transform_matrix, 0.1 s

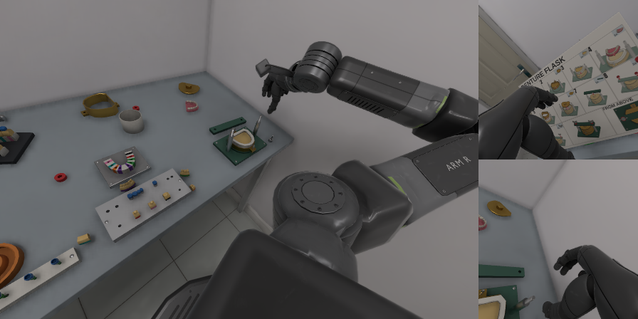R 277 -587 912, 10 -19 -98, 60 -77 21, 55, tips 15 12 125, 23 82 126, 6 81 125, -10 41 66, -21 39 59. L 396 362 970, 34 0 -94, -94 0 -34, 96, tips 15 12 123, 21 -106 124, 4 -106 125, -13 -107 122, -28 -104 102. Base. Head -60 43. Camera 151 -72 1202, 19 -63 -75, -84 -50 21
right matrix: 0.790 0.605 0.099 0.277 0.612 -0.768 -0.190 -0.587 -0.039 0.211 -0.977 0.912; gripper: 0.055; thumb: 0.015 0.012 0.125; index: 0.023 0.082 0.126; middle: 0.006 0.081 0.125; ring: -0.010 0.041 0.066; little: -0.021 0.039 0.059
left matrix: 0.003 -0.939 0.344 0.396 -1.000 -0.003 0.002 0.362 -0.001 -0.344 -0.939 0.970; gripper: 0.096; thumb: 0.015 0.012 0.123; index: 0.021 -0.106 0.124; middle: 0.004 -0.106 0.125; ring: -0.013 -0.107 0.122; little: -0.028 -0.104 0.102
base: 0.000 0.000 0.000
head: -1.043 0.749

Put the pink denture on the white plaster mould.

right matrix: 0.614 0.768 0.179 0.316 0.782 -0.562 -0.271 -0.582 -0.107 0.306 -0.946 0.902; gripper: 0.035; thumb: 0.015 0.022 0.125; index: 0.023 0.070 0.126; middle: 0.006 0.069 0.125; little: -0.022 0.039 0.060
